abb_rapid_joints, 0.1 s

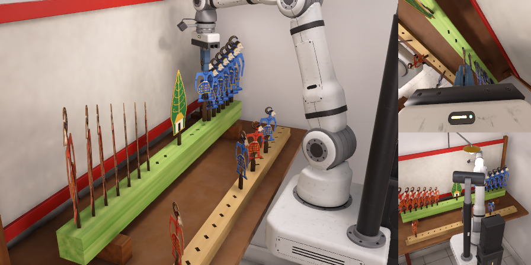R joints 22 15 85 1 80 -80, 534 -187 1141, 0 1 -100, 85 -53 -1, 2. Torso joints 447. Base. Camera -90 1073 1468, 42 -82 -38, -89 -46 0
MoveAbsJ [21.8,15.0,85.4,0.6,80.0,-80.2], vmax, fine, tool0;
g_MoveTo 1.8;
Set_torso [446.7];
Set_base [0.0,0.0,0.0];

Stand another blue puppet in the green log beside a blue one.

MoveAbsJ [21.4,14.7,86.0,0.6,79.7,-79.8], vmax, fine, tool0;
g_MoveTo 0.0;
